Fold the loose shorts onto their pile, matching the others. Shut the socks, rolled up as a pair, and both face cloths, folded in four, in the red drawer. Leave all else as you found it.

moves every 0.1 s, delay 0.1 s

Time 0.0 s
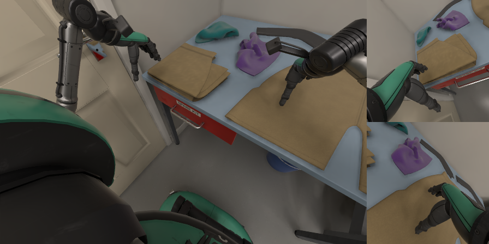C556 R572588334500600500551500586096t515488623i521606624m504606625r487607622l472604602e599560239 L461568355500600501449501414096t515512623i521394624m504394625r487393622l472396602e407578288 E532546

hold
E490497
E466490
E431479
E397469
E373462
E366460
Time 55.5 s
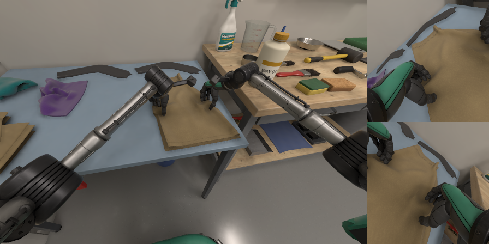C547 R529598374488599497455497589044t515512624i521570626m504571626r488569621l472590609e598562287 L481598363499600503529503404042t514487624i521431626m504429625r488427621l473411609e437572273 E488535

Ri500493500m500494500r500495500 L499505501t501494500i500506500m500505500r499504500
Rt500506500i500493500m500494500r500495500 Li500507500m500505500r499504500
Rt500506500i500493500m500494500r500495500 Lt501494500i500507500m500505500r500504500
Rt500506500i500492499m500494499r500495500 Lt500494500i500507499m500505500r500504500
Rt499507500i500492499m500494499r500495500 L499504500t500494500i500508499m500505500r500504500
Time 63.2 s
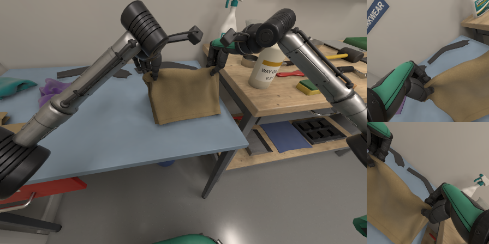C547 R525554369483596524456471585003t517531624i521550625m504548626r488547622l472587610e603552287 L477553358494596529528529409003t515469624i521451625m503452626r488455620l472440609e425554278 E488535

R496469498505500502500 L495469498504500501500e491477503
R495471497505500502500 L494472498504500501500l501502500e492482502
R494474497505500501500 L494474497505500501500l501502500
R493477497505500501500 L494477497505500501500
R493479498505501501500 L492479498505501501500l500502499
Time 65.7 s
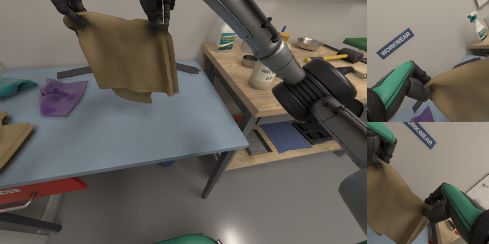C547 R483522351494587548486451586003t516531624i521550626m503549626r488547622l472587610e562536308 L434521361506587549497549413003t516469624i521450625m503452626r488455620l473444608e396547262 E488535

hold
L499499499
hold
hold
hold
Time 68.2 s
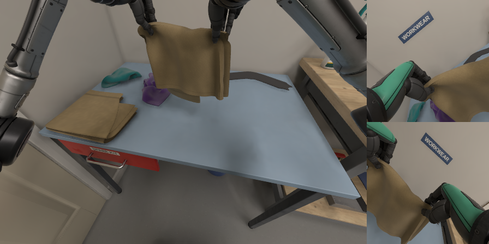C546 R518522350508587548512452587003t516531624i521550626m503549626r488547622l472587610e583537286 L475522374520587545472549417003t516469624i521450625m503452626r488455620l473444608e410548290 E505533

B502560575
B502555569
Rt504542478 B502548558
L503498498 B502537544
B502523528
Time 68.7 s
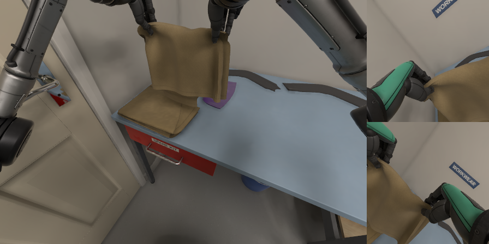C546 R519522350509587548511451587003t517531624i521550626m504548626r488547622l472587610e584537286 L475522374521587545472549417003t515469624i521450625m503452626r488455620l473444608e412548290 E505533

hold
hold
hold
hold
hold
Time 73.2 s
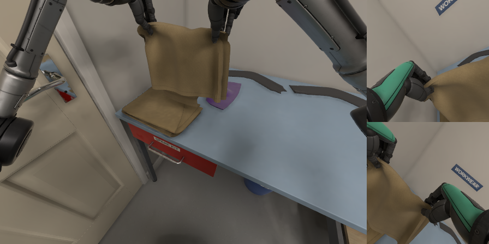C545 R519522350508587548512451587003t517531624i521550626m503548626r488547622l472587610e582537286 L475522374520587545472549418003t515469624i521450625m503452626r488455620l473445608e410548290 E505533

hold
hold
hold
hold
R493499509 L493499509500499500500
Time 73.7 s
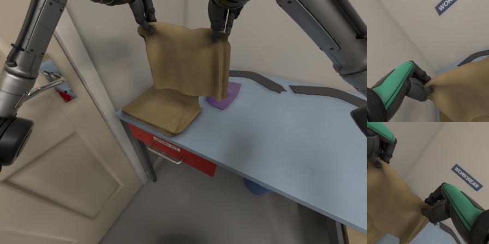C545 R519522350508587548512451587003t517531624i521550626m504548626r488547622l472587610e583537286 L475522374520587545472549418003t515469624i521450625m503452626r488455620l473445608e410548290 E505533

R485499518500499500500 L485499519500498500500
R480499524500498500500 L481499525500498500500
R482499525 L482500525500498500500
R485498524500498500500 L485499524501498500500
R487498523 L487498523501497500500
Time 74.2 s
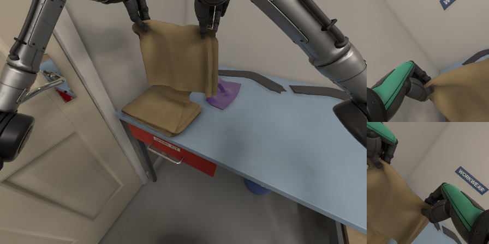C545 R511522361507588547510452587003t517531624i521550626m504548626r488547622l472587610e574535289 L467522385519587545474549417003t515469624i521450625m503452626r488455620l473445608e412546291 E505533

R488498523501498500500 L489499523
R490499523 L491499523500498500500
R492498522 L493499523500497500500
R495498521501498500500 L496499521
R497498520 L498499520501497500500
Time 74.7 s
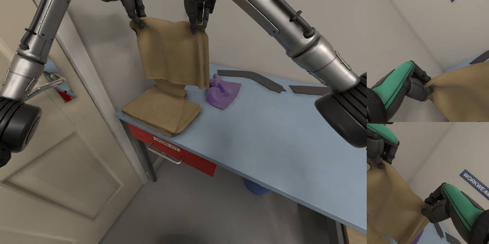C545 R506522372506588548508452587003t517531624i521550626m504548626r488547622l472587610e567533291 L463522397517587546478548415003t515469624i521450625m503452626r488455620l473445608e417542294 E505533

R501499520e495494501 L501499519
R503499518500499500500 L504498518501498500500
R506499517500498500500 L506499518501498500500
R509500518 L509499519501498500500
R512502520 L512502520500498500500
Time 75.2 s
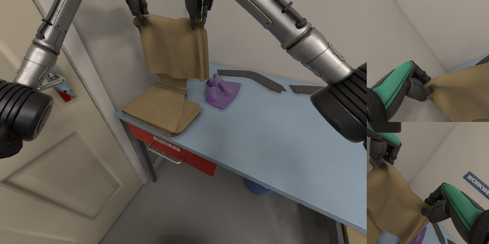C546 R508522382505588548505452588003t517531624i521550626m504548626r488547622l472587610e565531291 L464522407516587547480549415003t515469624i521450625m503452626r488455620l473445608e425537298 E505533

R514504522 L514504522500498500500
R515506524501499501500 L515506523
R514509522 L513509522
R511511518501499500500 L511510518501498500500
R507512511 L507512512
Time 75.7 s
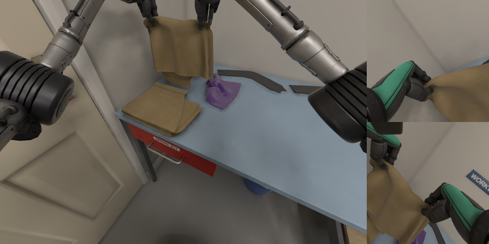C546 R514526393504588548505452588003t517531624i521550626m504548626r488547622l472587610e564531291 L471526418515587546482548414003t515469624i521450625m503452626r488455620l473444608e438529300 E505533

R503513505 L503513506
R501518500 L500519501
R499521498500500500500 L499521498
R499516498 L499515498
hold
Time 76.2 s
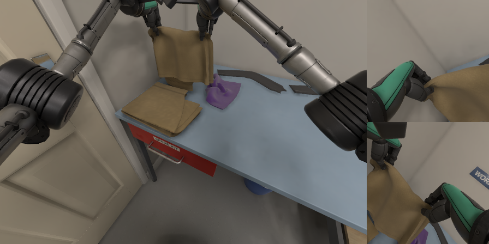C546 R515535395504588548505452587003t517531624i521550626m504548626r488547622l472587610e566537290 L472535419514587547483549415003t515469624i521450625m503452626r488455620l473444608e438535300 E505533

hold
L500498498
hold
hold
hold
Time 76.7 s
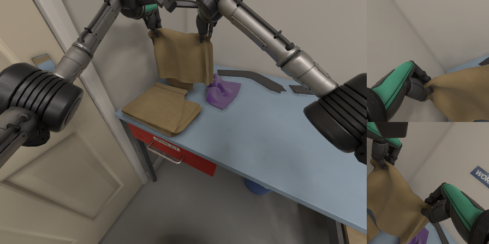C546 R515535395504588548505452587003t517531624i521550626m504548626r488547622l472587610e566537291 L472535419515587547483549415003t515469624i521450625m503452626r488455620l473444608e438535300 E505533

hold
hold
hold
R496498493500499500500e503498500 L495499493500499500500
R491499487e505500499 L490501487500498500500
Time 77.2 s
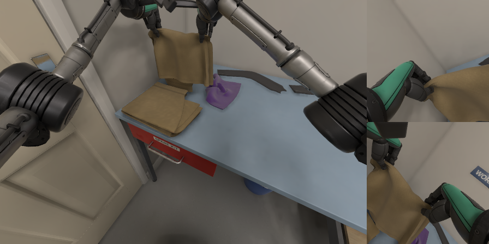C546 R514535394504588548504452587003t517531624i521550626m504548626r488547622l472587610e566537291 L471535418514587547483549415003t515469624i521450625m503452626r488455620l473444608e437536300 E505533

R490503485501499500500 L488506484501497500500
R491510486501499499500 L491511485502497500500e476520493
R494517488502498499500 L494517488502498500500e479520492
R495520489 L495519489502498499500
R495521488502499499500 L494520488501498499500m503514492
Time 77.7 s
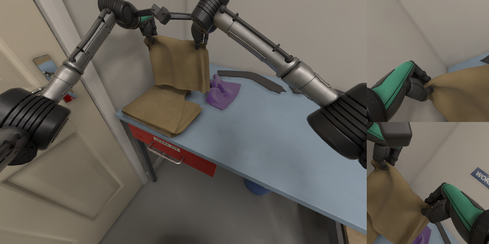C545 R510541388503586550502450586003t518532624i521551626m504548626r488547622l472587610e570542290 L467541412513586550487552415003t515469624i521450625m502452626r488455620l473444608e426547297 E505533

R493517488502499499500 L493517487502498499500
R492515486502498499500 L491515486502497500500
R492513484502498499500 L491514485503497500500
R492513483503498499500 L492512484503497499500
R491513483 L491513484503498499500
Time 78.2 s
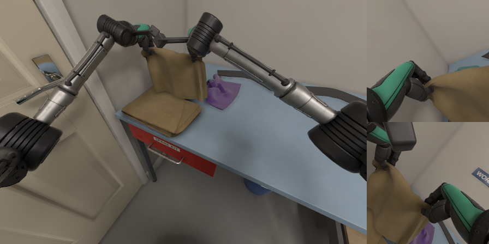C545 R506549381504584554499446584003t518532624i521551626m504548626r488547622l472587610e573549288 L463549405511583555491556417003t515469624i521450625m504451626r488455620l473444608e417557291 E505533

R491512484502499499500 L491512483502497499500
R491512484503498499500 L490512483502497500500
R491512484503498499500 L491512484503498500500
R491513483503499499500e505508497 L491513484503498499500
R491513484503500499500 L491513484503499499500
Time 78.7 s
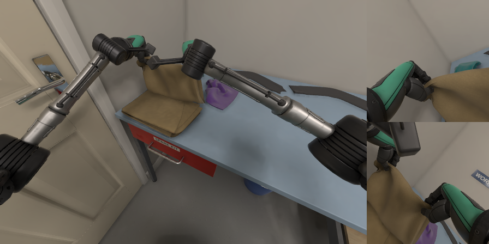C545 R502555373503581558496442581003t518532624i521551626m504548626r488547622l472587610e575554286 L459556397510580559495560420003t514469624i521450625m504451626r488455620l473444608e409564283 E505533

R491514484503500499500 L491514485503499499500
R491513485503500499500 L491513485504500500500
R491514484504500499500 L492514485504500499500r501503499
R492514484504500499500 L491513485504500499500e485507481
R492514485504500499500 L491514485503500499500
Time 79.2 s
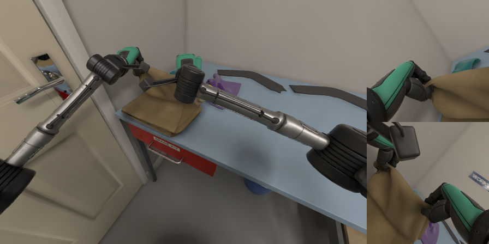C545 R498562365505577563495437577003t518532624i521551626m504548626r488547622l472587610e575559284 L454562390511576564496565424003t514468624i521450625m504451627r488454621l473444608e402570274 E505533

R492514486503500499500 L491514485503500500500
R491515485503499499500 L492515485503500500500
R492515485503500499500 L491515486504499499500
R492515485504500498500 L492515486504499499500
R492515485504500499500e498507497 L491515486504500499500
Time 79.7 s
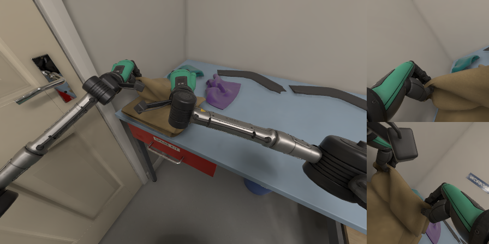C545 R494570359506573568494432573003t518532624i521551626m504548626r488547622l472587610e574564282 L450570383511572568497569428003t514468624i521450625m504451627r488454621l473444608e397574264 E505533

R492516486504500499500 L492515486504500500500
R492516486503500499500 L492516486504500500500
R492516486503500499500 L492516486504499500500
R492516486503500499500 L491515486503499499500
R492515486504500499500 L492516486503500499500
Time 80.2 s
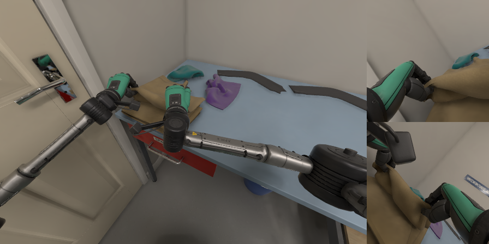C545 R490578352507569572493428569003t518532624i521551626m503548626r488547622l472587610e573568280 L447578376512567573498574432003t514468624i521450625m504451627r488454621l473444608e395579254 E505533

R492516486504500499500 L492516487504500499500
R493516486504500499500e496507497 L492516487504500500500
R493516487504500499500 L492516486504499499500
R492516486504500498500 L492516486504499499500
R492517486504500498500 L492517487504499499500
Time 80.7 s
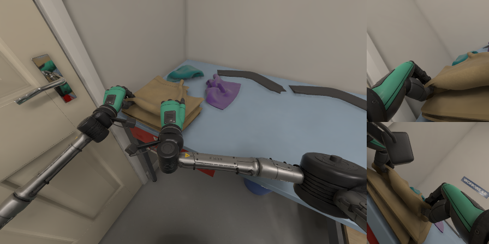C545 R486586345508564577491424564003t518532624i521551626m503548626r488547622l472587610e570572278 L443586370513562577499578437003t514468624i521450625m504451627r488454621l473444608e397586242 E505533

R493515487503500499500 L492515488504500500500
R495510492502500500500 L495511492
hold
hold
L499503500
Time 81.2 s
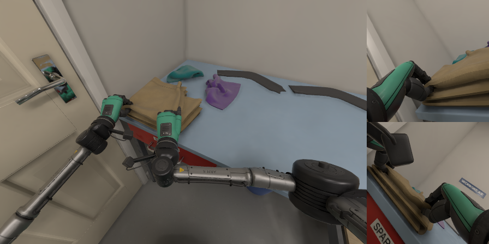C545 R484590342509561579491422562003t518532624i521552626m504548626r488547622l472587610e568575277 L441589367513559580498580441003t515468624i521450626m504450627r488453621l473444608e400590237 E505533

R500500499
R500500498 L499502498
R500499496 L498501496
R499499494 L498500495e495497496
R499498492 L498499494e495497496
R499498493 L498499495e497498496
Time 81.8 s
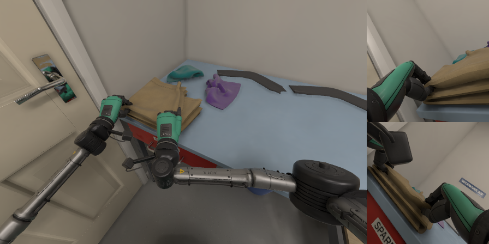C545 R484590340509561579491422562003t518532624i521552626m504548626r488547622l472587610e568575276 L441589365513559579498580440003t514468624i521450626m504450627r488453622l473444608e398589235 E505533

L499500497e499499497
Le500500499
hold
hold
R500498500t503540479 L500498500t506458479
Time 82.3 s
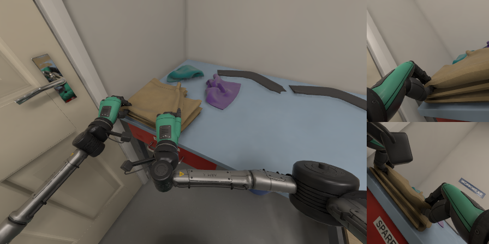C545 R484589339509561579491422562003t518532624i521552626m504548626r488547622l472587610e568576276 L440589364513560579498580440003t514468624i521450626m504450627r488453621l473444608e398589234 E505533

R500497500t501533485i498479490m501492494r499504501l500499500 Lt505465484i498519490m501510493r500500499l500497501
R500496499t499514495i499497497m500506498r498513501l500492501 L500497500t502485495i499500498m500495497r500493499l499491501
R500496499t497496500i500514500m501517499r499518501l502486500 L499497500t501505501i500490499m501481501r500481501l499489501
R501496500t497491501i501516499r499521501l502486499 L499495500t501509501i500482500m502483499r500480501l499487500
R501496500t497487501i500516498m502517499r501511499l500494498 L500496500t501512501i500482499m502484499r500484500l501491500
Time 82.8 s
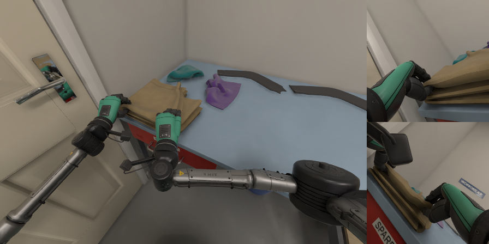C545 R484588339509561579491422562016t516531623i521563626m504562625r487564623l473572611e568575277 L440588364513560579498580440017t515470624i521440625m503435627r488437622l472433609e397588235 E505533

R500496500t498491501i500509499m500509500r500507499l499500498 L501496500i500488500m501494498l501495500
R500497500t500497500i500502500m500504500r501501499l499502499 L501497499t500502500i500497500m500498500
Rt500501501 L500497499m500501500
Rt500502500 Li500502500
Rt500501500i500499500 L500499500m500501500r500501500
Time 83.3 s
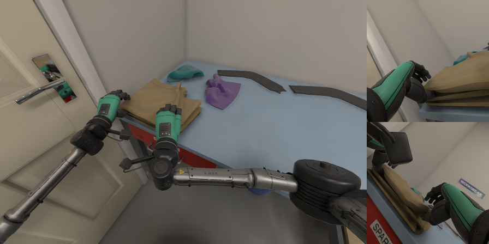C545 R484587339509561579491422562031t515524624i521570625m504570625r487570622l472572609e569575277 L440586364513560579499580440031t515476624i521430625m504430625r488430621l473428609e397587235 E505533

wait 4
L501500500
hold
L501500500
hold
hold
R499499494e500498502 L499499494
R498499488 L498499489
R497498485 L498498486
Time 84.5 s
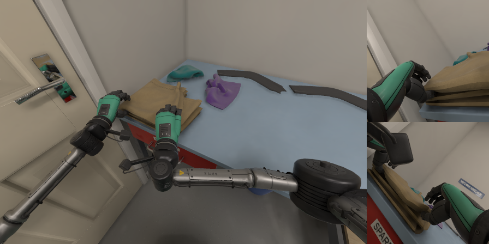C545 R484587337509561579491422562031t515524624i521570625m504570625r487570622l472572609e568575277 L440586362513560579499580440031t515476624i521430625m504431625r488430621l473428609e396587233 E505533

R498498485 L498498485
R498499486 L498499485
R498499486 L498500486
R498499486 L497499486e497497486
R497499485 L498498486e496496486
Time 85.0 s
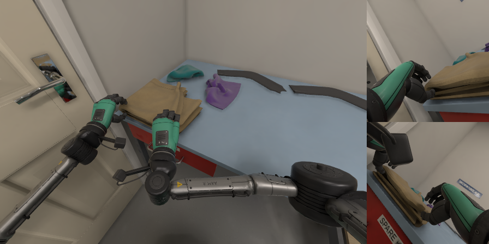C545 R483586330508561579491422562031t515524624i521570625m504570625r487570622l472572609e568576276 L439586355513560579499580440031t515476624i521430625m504431625r488431621l473428609e395587226 E505533

R498499485 L498498486e497496486
R498499485 L498499486e499497485
R498499486 L497499485e499498485
R498500487 L498500486e499498486
R499500491 L499500491e499499491
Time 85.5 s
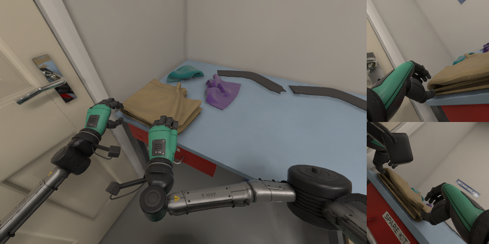C545 R482586322509561579491422562031t515524624i521570625m504570625r487570622l472572609e566578275 L438585347513560579499580440031t515476624i521430625m504431625r488431621l473428609e394585219 E505533

Le500499497
hold
hold
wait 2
R513486499496497502500t500495500i500505500m500505500r500505500l500505500e519492501 L509486496496497502500t500505500i500495500m500495500r500495500l500495500
R528473498491493504500e539485499 L518473492492493504500
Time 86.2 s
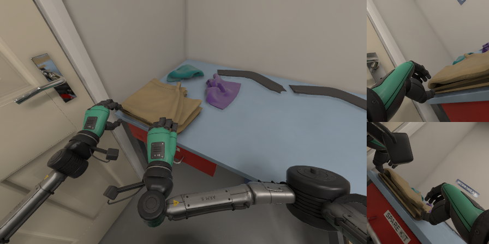C545 R483584322507562578490423563032t515523624i521570625m504570625r487570622l472573609e568577275 L439584346512561578499579439032t515477624i521430625m504430625r488430621l473428609e393584219 E505533

R538467498489492505500e551482495 L525466488489492505500t500504500
R538472499489492505500e550483490 L526473487488492505500
R536480501489492504500e549483486 L525481487488493504500
R535487504490492502500e548481483 L525488488489494503500
R535493506491493500500e545479480 L527494488490496501500
